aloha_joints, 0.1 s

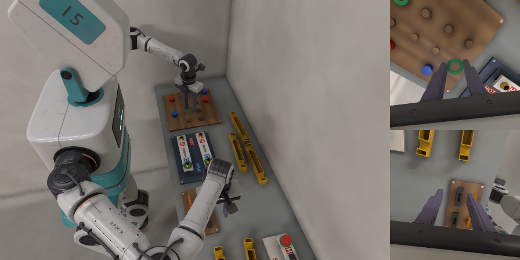R joints 89 50 -95 111 -93 85 -36, 428 -217 108, 0 0 -100, -99 -12 0, 53. L joints 70 75 -80 115 -99 84 -91, 389 359 79, 1 1 -100, 75 -66 0, 37. Torso joints 387. Base. Camera 325 -643 991, 6 68 -73, 99 -10 -2
[1.228, 1.301, -1.393, 2.002, -1.726, 1.468, -1.592, 0.29, 1.545, 0.879, -1.653, 1.930, -1.620, 1.482, -0.635, 0.41, 0.387, 0.000, 0.000, 0.000]

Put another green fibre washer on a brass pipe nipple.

[1.251, 1.214, -1.440, 2.129, -1.755, 1.483, -1.378, 0.21, 1.544, 0.880, -1.653, 1.930, -1.621, 1.481, -0.635, 0.41, 0.388, 0.000, 0.000, 0.000]
